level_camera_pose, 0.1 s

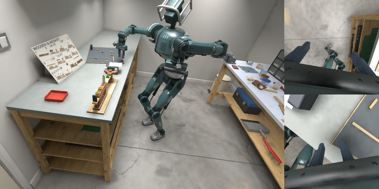R -148 600 1458, 0 100 -1, -82 1 57, 38. L 212 422 725, 1 100 0, -94 1 35, 110. Base. Camera 690, 6 58 81, 99 -10 0
R463650614500600499418501557038 L553605431501600500406501535110 B500500500

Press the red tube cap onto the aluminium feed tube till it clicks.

R463656625500600499418500557038
